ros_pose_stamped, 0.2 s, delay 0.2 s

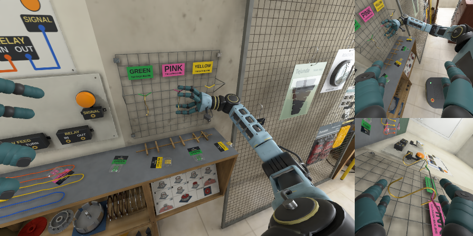R 570 -352 269, 54 84 7, -37 16 92, 99, tips 19 -58 131, 19 57 131, -19 59 131, -19 -58 131. L 334 33 429, 8 -77 -63, -100 -2 -9, 112, tips 19 66 131, 19 -66 131, -19 -66 131, -19 66 131. Base. Head -33 32. Camera 128 -50 522, 71 -46 -54, -55 -84 0
right_pose: {position: {x: 0.5704, y: -0.3520, z: 0.2694}, orientation: {x: 0.057, y: 0.679, z: 0.647, w: 0.342}}
right_gripper: {position: 0.0993}
right_thumb: {thumb_x: 0.0185, thumb_y: -0.0584, thumb_z: 0.1311}
right_index: {index_x: 0.0186, index_y: 0.0572, index_z: 0.1314}
right_middle: {middle_x: -0.0186, middle_y: 0.0588, middle_z: 0.1309}
right_ring: {ring_x: -0.0186, ring_y: -0.0577, ring_z: 0.1311}
left_pose: {position: {x: 0.3335, y: 0.0326, z: 0.4285}, orientation: {x: 0.632, y: -0.645, z: 0.335, w: 0.270}}
left_gripper: {position: 0.1117}
left_thumb: {thumb_x: 0.0186, thumb_y: 0.0661, thumb_z: 0.1310}
left_index: {index_x: 0.0186, index_y: -0.0662, index_z: 0.1310}
left_middle: {middle_x: -0.0186, middle_y: -0.0662, middle_z: 0.1310}
left_ring: {ring_x: -0.0186, ring_y: 0.0662, ring_z: 0.1310}
base: {forward: 0.0000, left: 0.0000, turn_left: 0.000}
head: {pan: -0.580, tilt: 0.564}

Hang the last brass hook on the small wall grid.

right_pose: {position: {x: 0.5624, y: -0.3564, z: 0.2684}, orientation: {x: 0.057, y: 0.679, z: 0.647, w: 0.342}}
right_gripper: {position: 0.0991}
right_thumb: {thumb_x: 0.0185, thumb_y: -0.0581, thumb_z: 0.1311}
right_index: {index_x: 0.0186, index_y: 0.0575, index_z: 0.1312}
right_middle: {middle_x: -0.0186, middle_y: 0.0574, middle_z: 0.1309}
right_ring: {ring_x: -0.0186, ring_y: -0.0582, ring_z: 0.1316}
left_pose: {position: {x: 0.3337, y: 0.0326, z: 0.4285}, orientation: {x: 0.632, y: -0.645, z: 0.336, w: 0.270}}
base: {forward: 0.0001, left: 0.0001, turn_left: 0.000}
